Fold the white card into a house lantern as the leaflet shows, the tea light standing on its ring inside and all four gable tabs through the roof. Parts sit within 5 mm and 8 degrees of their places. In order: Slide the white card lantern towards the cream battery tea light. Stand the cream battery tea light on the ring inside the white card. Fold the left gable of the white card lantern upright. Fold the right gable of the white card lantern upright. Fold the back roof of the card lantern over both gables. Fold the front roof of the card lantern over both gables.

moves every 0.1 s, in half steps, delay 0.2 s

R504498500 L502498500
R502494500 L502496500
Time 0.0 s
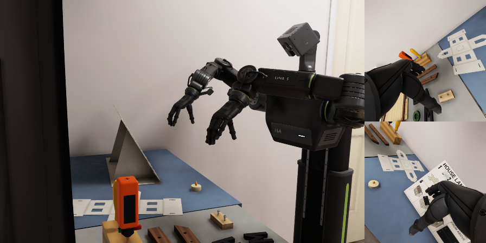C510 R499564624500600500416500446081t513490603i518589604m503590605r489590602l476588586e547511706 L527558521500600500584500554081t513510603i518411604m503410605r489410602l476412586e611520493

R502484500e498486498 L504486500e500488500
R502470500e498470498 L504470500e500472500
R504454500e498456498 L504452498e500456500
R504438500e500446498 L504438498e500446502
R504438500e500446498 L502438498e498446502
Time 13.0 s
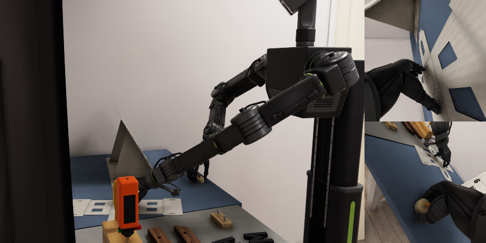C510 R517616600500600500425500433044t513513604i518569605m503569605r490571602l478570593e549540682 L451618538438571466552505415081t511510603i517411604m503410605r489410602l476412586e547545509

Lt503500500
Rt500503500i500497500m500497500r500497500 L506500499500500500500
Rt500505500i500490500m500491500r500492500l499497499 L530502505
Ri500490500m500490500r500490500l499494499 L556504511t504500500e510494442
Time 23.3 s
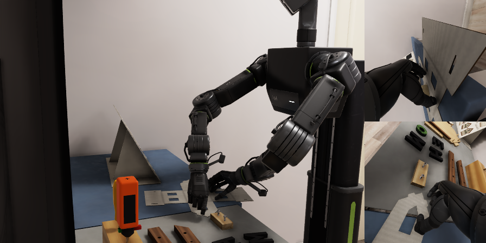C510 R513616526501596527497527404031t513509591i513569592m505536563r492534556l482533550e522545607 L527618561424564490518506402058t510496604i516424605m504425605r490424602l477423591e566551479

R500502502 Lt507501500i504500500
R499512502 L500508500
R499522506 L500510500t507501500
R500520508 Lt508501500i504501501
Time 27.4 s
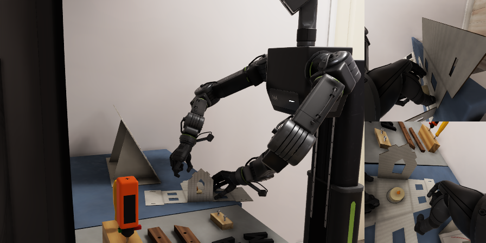C510 R499605574506600507438509422031t513509591i513569592m505536563r492534556l482533550e527539659 L527618562424564491518507402055t509493604i515426605m503426605r490424602l477423591e566551479

R417518456502546501500
R417520456502546501500e482518412
R422534459500542502500e486518409
R432556465500536502500
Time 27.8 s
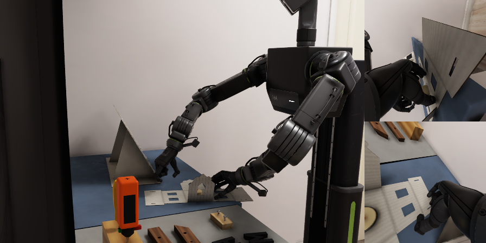C510 R485607568508599505421510440031t513509591i513569592m505536563r492534556l482533550e523543647 L527618562424564490518506402055t509493604i515426605m503426605r490424602l477423591e566551479

R451560475500526502500
R471544484
R488522493
hold
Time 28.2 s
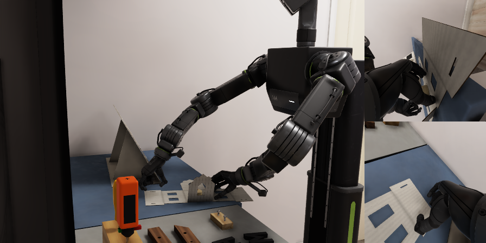C510 R472614561510599504409511459031t513509591i513569592m505536563r492534556l482533550e522547633 L527618562424564491518507402055t509493604i515426605m503426605r490424602l477423591e566551479

hold
hold
R501512498
R503520497
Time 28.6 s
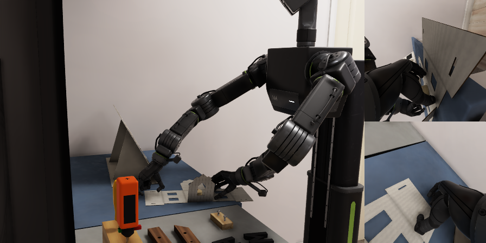C510 R470618560509599504408510463031t513509591i513569592m505536563r492534556l482533550e522548630 L527618562424564490518507402055t509493604i515426605m503426605r490424602l477423591e566551479

R506520499
R510512500
R515506502
R517504502500500498500
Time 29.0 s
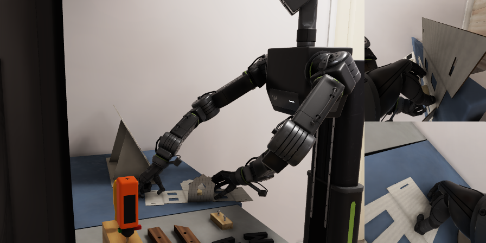C510 R470620560509600504408510463031t513509591i513569592m505536563r492534556l482533550e523549629 L527618562424564491518507402055t509493604i515426605m503426605r490424602l477423591e566551479

R515500502501498496500
R509494502502498493500i500499500
R507486502504498491500
R504478501505500488500
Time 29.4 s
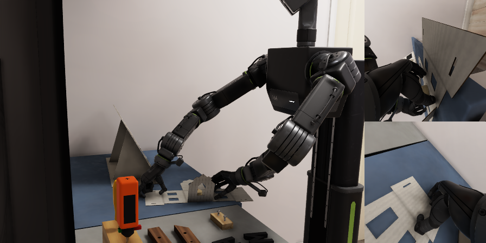C510 R472620560509599504408510463032t513509591i512571592m505536563r492534556l482533550e523549630 L527618562424564490518507402055t509493604i515426605m503426605r490424602l477423591e566551479

R504472501505500486500i501496499
R506468501506500484500i501495499
R511466502506498482500i501494499
R513464501508498482500i501493499
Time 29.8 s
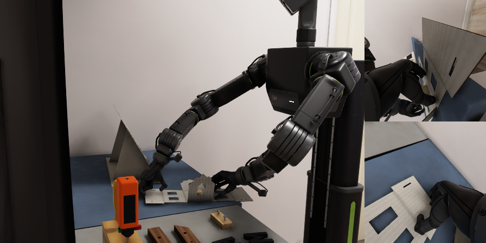C510 R472617560516599506409517463033t513509591i512573592m505536563r492534556l482533550e522548630 L527618562424564491518507402055t509493604i515426605m503426605r490424602l477423591e566551479

R519464502508498482500i501491499
R521466503508500482500i502490499
R517476502507500486500i502490499
R513488503
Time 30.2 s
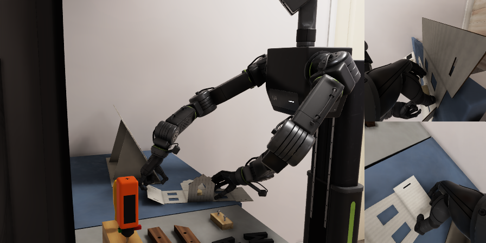C510 R474612560524597509411526463033t513509591i512573591m505536563r492534556l482533550e520545629 L527618562424564491518507402055t509493604i515426605m503426605r490424602l477423591e566551479

Ri501491500
hold
hold
hold
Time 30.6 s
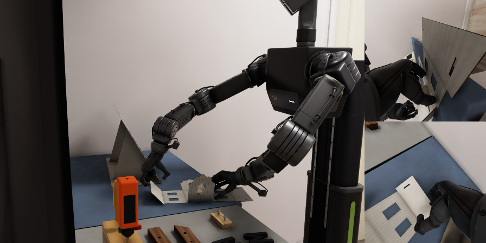C510 R475608560529595512412531464030t513509591i513568590m505536563r492534556l482533550e519543629 L527618562424564491518507402055t509493604i515426605m503426605r490424602l477423591e566551479

Ri500496502
hold
R501504506i500497503
R487490514i500498503
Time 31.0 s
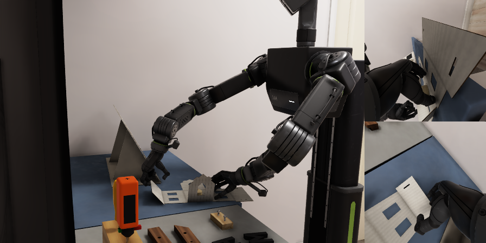C510 R475608560529595512412531464029t513509591i513566590m505536563r492534556l482533550e519543629 L527618562424564491518507402055t509493604i515426605m503426605r490424602l477423591e566551479

R482478527500498498500e492480516
R516474548499488502500i500498501
R559478566496476507500i500503499
R589488579491466513500
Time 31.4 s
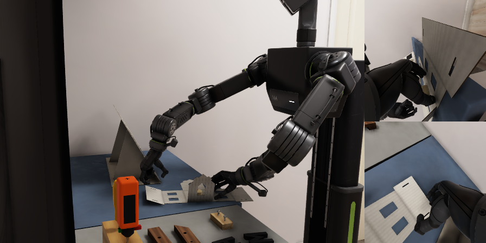C510 R474606563529595512412532464029t513509591i513565593m505536563r492534556l482533550e519542629 L527618562424564491518507402055t509493604i515425605m503426605r490424602l477423591e566551479

R595496584487460515500i500504499
R583504578483458516500
R567508572481456515500
R553512565479456515500
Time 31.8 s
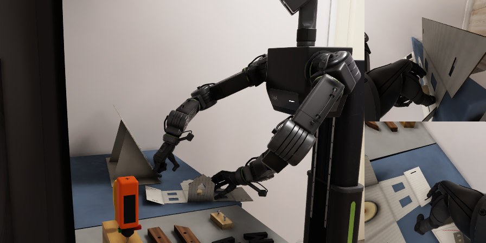C510 R484604573521597512417524450030t513509591i513568592m505536563r492534556l482533550e523541648 L527618562424564490518506402055t509493604i515426605m503426605r490424602l477423591e566551479

R544514563479456515500
R540516562478458518500
R540516562478458518500
R540518562478458518500
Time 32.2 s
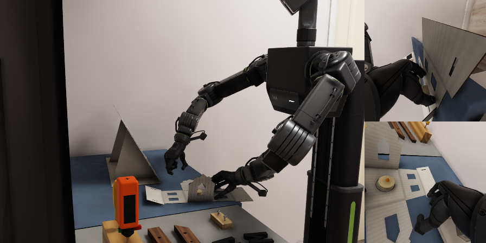C510 R494606584509599505430511429031t513509591i513569592m505536563r492534556l482533550e531539666 L527618562424564491518507402055t509493604i515426605m503426605r490424602l477423591e566551479

R544526563480458517500
R551548564481464515500
R554564559484472512500
R541554541490482509500
